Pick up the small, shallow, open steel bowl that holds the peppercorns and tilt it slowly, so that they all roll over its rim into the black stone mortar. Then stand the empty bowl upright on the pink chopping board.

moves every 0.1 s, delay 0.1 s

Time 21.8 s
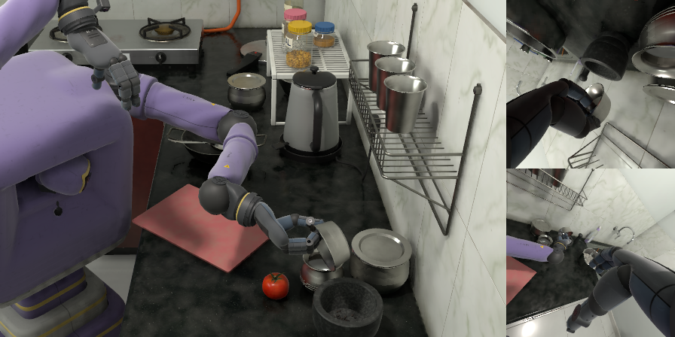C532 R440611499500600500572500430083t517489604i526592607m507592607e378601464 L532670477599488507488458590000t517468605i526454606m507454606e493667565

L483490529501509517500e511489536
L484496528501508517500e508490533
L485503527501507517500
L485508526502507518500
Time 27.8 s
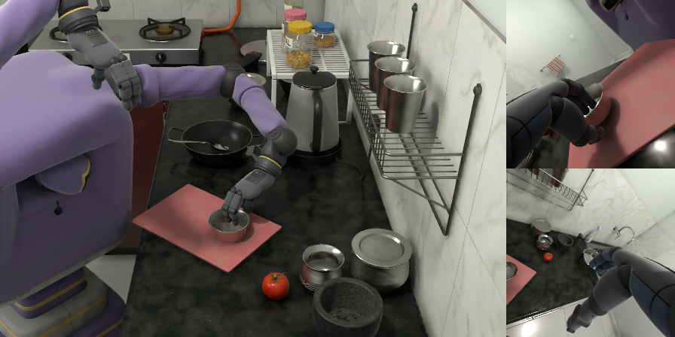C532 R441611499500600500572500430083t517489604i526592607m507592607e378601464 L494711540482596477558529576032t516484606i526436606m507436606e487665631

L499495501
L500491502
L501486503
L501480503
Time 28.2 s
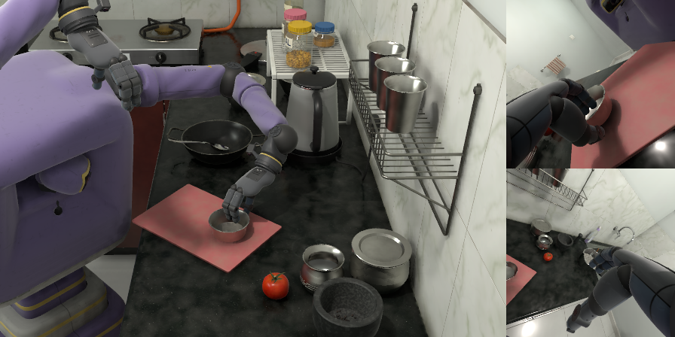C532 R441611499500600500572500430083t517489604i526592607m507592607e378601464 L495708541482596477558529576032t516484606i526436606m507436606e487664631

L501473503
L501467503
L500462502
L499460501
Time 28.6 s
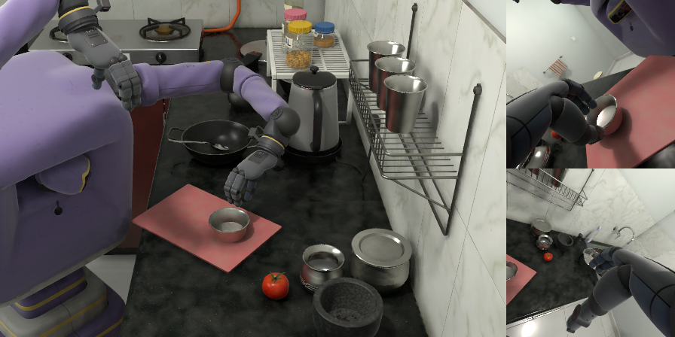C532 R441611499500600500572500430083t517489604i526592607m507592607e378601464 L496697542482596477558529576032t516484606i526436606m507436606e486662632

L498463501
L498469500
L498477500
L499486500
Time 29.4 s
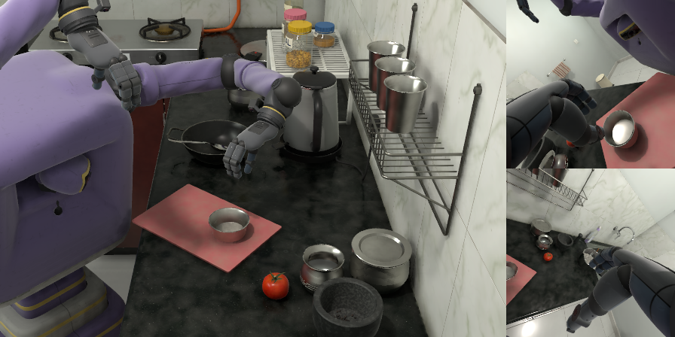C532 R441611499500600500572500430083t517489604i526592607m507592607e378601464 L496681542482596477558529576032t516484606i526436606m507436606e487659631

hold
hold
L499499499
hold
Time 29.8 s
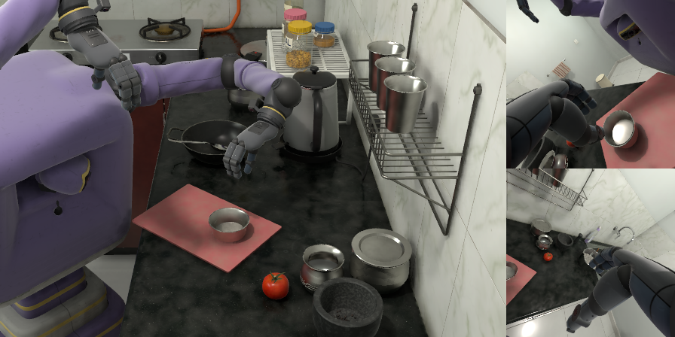C532 R441611499500600500572500430083t517489604i526592607m507592607e378601464 L496681542482596477558529576032t516484606i526436606m507436606e487659631

hold
hold
L498498500
hold
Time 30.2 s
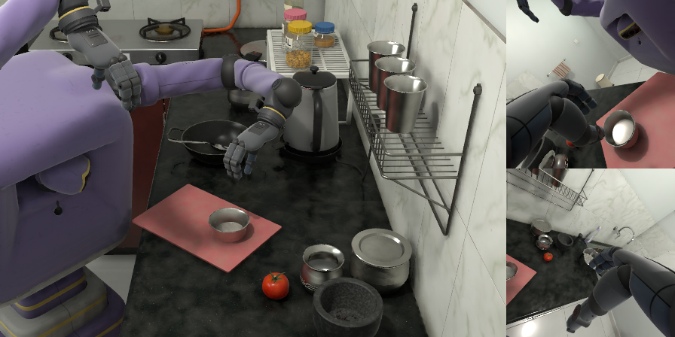C532 R441611499500600500572500430083t517489604i526592607m507592607e378601464 L496681542482596477558529576032t516484606i526436606m507436606e487659631

hold
hold
hold
hold
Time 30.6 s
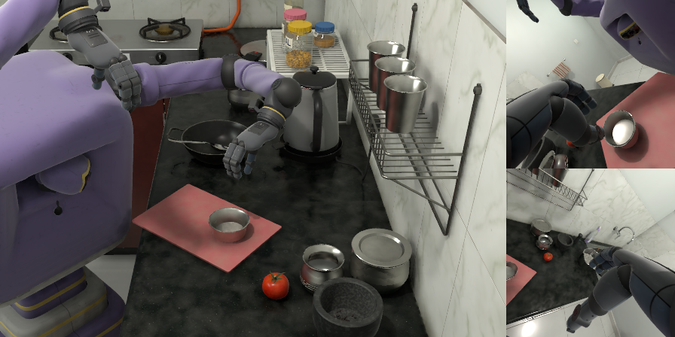C532 R441611499500600500572500430083t517489604i526592607m507592607e378601464 L496681542482596477558529576032t516484606i526436606m507436606e487659631

hold
hold
hold
hold
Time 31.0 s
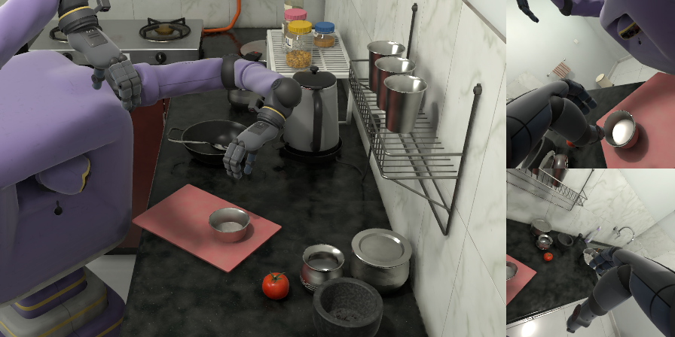C532 R441611499500600500572500430083t517489604i526592607m507592607e378601464 L496681542482596477558529576032t516484606i526436606m507436606e487659631

hold
hold
hold
hold
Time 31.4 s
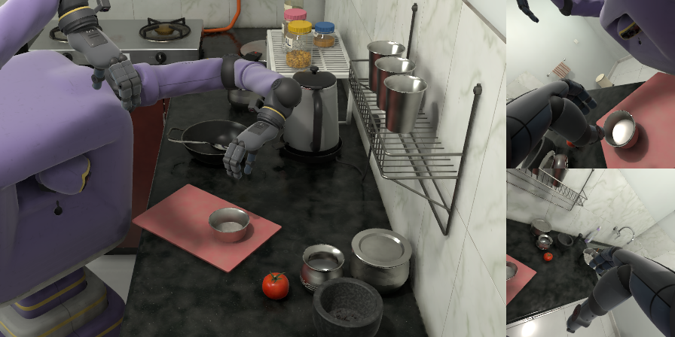C532 R441611499500600500572500430083t517489604i526592607m507592607e378601464 L496681542482596477558529576032t516484606i526436606m507436606e487659631

done
